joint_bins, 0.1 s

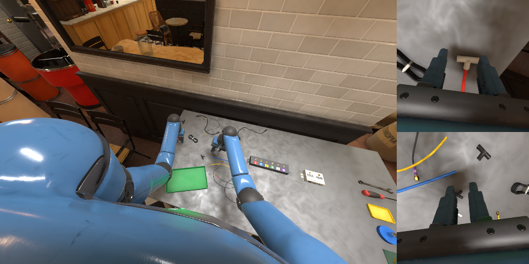R joints -29 27 71 13 -92 27, 528 90 87, -2 25 -97, -5 97 25, 22. L joints 18 18 78 0 -97 0, 527 361 45, 0 0 -100, -31 95 0, 48. Torso joints 817. Base. Camera 99 29 855, 55 23 -80, 38 -92 0

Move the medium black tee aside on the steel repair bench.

132 125 133 128 125 124 59 119 123 137 128 124 111 130 128 128 128 128
